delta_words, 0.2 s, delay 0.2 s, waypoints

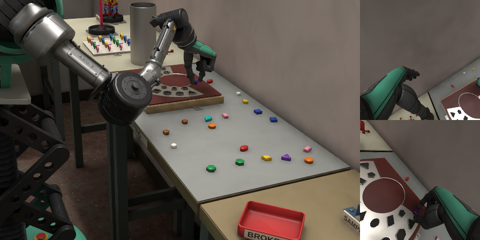R 64 493 1346, 2 100 2, 76 -3 65, 7, tips 15 31 125, 16 61 125, 6 44 68, -10 41 61, -22 40 55. L 19 192 1538, 0 100 0, -92 0 -39, 96, tips 15 12 123, 21 -106 124, 4 -106 125, -12 -107 122, -28 -104 102. Base. Camera 563, 1 42 91, 100 -3 0

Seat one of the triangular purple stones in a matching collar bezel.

R left 51 up 5 away 95 ccw 3 close 7t501506499i501495499m500500501r500500500l500500500 L down 1 tipaway 0 B500499500
